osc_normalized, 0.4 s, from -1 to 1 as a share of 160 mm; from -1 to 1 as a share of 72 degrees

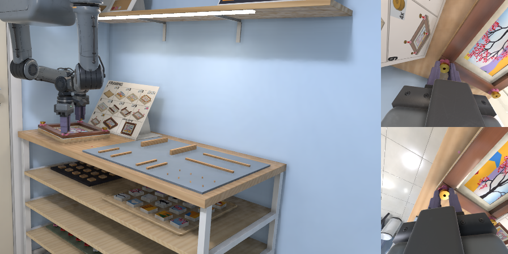R 182 113 62, 0 -1 -100, 76 65 0, 23. L 415 352 62, 0 0 -100, -96 -27 0, 23. Base. Camera -679 -1320 402, 76 62 -18, 64 -77 6

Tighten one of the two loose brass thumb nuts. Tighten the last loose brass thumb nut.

[0.000, 0.000, 0.000, 0.000, 0.000, 0.000, 0.18, 0.000, 0.000, 0.000, 0.000, 0.000, -0.002, 0.18, 0.000, 0.000, 0.000]
